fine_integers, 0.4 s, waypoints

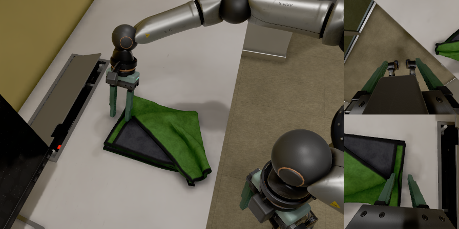R 538 -519 20, 29 23 -93, 64 -77 1, 35. L 472 -30 213, 0 0 -100, 0 -100 0, 80. Camera 708 74 798, -30 -53 -79, -86 50 0
53751,-51907,2002,-27922,-10179,-5495,3452,47246,-3050,21328,31408,13,4,8000

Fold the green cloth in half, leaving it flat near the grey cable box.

53675,-51858,1887,-27945,-10217,-5405,2557,47291,-3085,21277,31416,14,-8,8000
